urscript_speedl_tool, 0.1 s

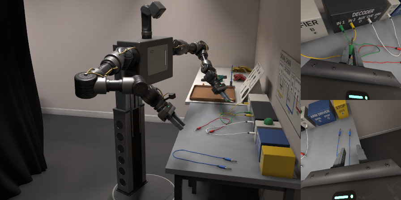R 138 528 1267, 70 68 -21, -28 0 -96, 34. L 529 611 1931, 49 65 -58, -76 0 -65, 13. Base. Camera 1551, 0 30 95, 100 2 0

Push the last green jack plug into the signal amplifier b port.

speedl(in_tool([0.000, 0.000, 0.000, 0.00, 0.00, 0.00]), a=5) # right
rq_move(177) # right
speedl(in_tool([-0.040, -0.187, 0.021, 0.50, 0.00, -0.45]), a=5) # left
rq_move(255) # left
set_base([0.000, 0.000, 0.00])
